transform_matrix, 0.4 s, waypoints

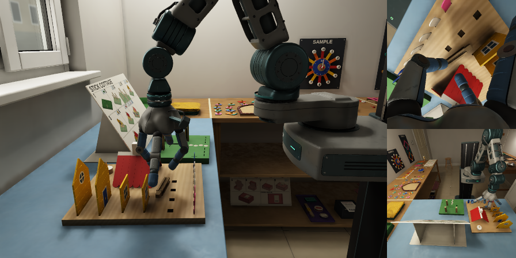R 511 112 87, 0 -3 -100, 100 0 0, 27, tips 0 -23 157, 124 0 138, 0 23 158, -124 0 138. Base. Camera 376 774 382, 8 -95 -29, -100 -8 -1
matrix: -0.003 1.000 0.001 0.511 1.000 0.004 -0.030 0.112 -0.030 0.001 -1.000 0.087; gripper: 0.027; thumb: 0.000 -0.023 0.157; index: 0.124 0.000 0.138; middle: 0.000 0.023 0.158; ring: -0.124 0.000 0.138
base: 0.000 0.000 0.000

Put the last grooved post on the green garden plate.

matrix: -0.003 1.000 -0.002 0.514 1.000 0.003 -0.001 0.140 -0.001 -0.002 -1.000 0.056; middle: 0.000 0.023 0.157
